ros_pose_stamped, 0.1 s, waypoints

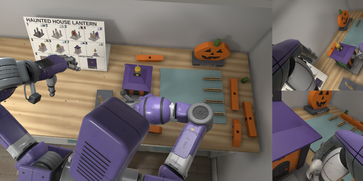R 481 -83 86, 25 14 -96, 57 -82 3, 17, tips 15 32 124, 23 63 125, 6 63 125, -11 43 56. L 351 180 501, 0 0 -100, -91 42 0, 96, tips 15 12 123, 21 -106 124, 4 -106 125, -13 -107 122. Base. Camera 111 -113 1146, 36 8 -93, 20 -98 0
right_pose: {position: {x: 0.4811, y: -0.0826, z: 0.0859}, orientation: {x: -0.944, y: -0.297, z: -0.142, w: 0.031}}
right_gripper: {position: 0.0167}
right_thumb: {thumb_x: 0.0153, thumb_y: 0.0317, thumb_z: 0.1239}
right_index: {index_x: 0.0231, index_y: 0.0635, index_z: 0.1253}
right_middle: {middle_x: 0.0056, middle_y: 0.0633, middle_z: 0.1248}
right_ring: {ring_x: -0.0107, ring_y: 0.0429, ring_z: 0.0557}
left_pose: {position: {x: 0.3511, y: 0.1800, z: 0.5011}, orientation: {x: -0.538, y: 0.843, z: 0.003, w: 0.000}}
left_gripper: {position: 0.0960}
left_thumb: {thumb_x: 0.0150, thumb_y: 0.0120, thumb_z: 0.1231}
left_index: {index_x: 0.0211, index_y: -0.1057, index_z: 0.1242}
left_middle: {middle_x: 0.0040, middle_y: -0.1062, middle_z: 0.1253}
left_ring: {ring_x: -0.0125, ring_y: -0.1069, ring_z: 0.1215}
base: {forward: 0.0000, left: 0.0000, turn_left: 0.000}

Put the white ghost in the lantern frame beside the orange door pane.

right_pose: {position: {x: 0.4823, y: -0.0826, z: 0.0863}, orientation: {x: -0.943, y: -0.298, z: -0.143, w: 0.032}}
right_gripper: {position: 0.0024}
right_thumb: {thumb_x: 0.0164, thumb_y: 0.0466, thumb_z: 0.1196}
right_index: {index_x: 0.0228, index_y: 0.0561, index_z: 0.1224}
right_middle: {middle_x: 0.0054, middle_y: 0.0554, middle_z: 0.1214}
right_ring: {ring_x: -0.0108, ring_y: 0.0429, ring_z: 0.0557}
left_pose: {position: {x: 0.3511, y: 0.1797, z: 0.5016}, orientation: {x: -0.540, y: 0.842, z: -0.001, w: 0.000}}
base: {forward: 0.0000, left: -0.0001, turn_left: 0.000}
